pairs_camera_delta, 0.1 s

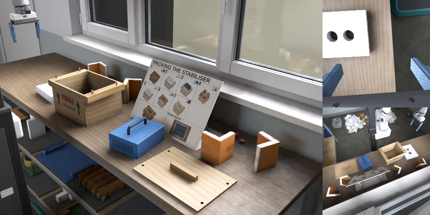R -666 -346 1671, 0 90 43, -74 29 -61, 110. Base. Camera 758, 1 -90 -44

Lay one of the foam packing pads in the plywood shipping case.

position x=+0 y=+0 z=+0 rotation rx=+0.1 ry=+0.0 rz=+0.1 | base forward=+24 left=-1 turn_left=+1.5
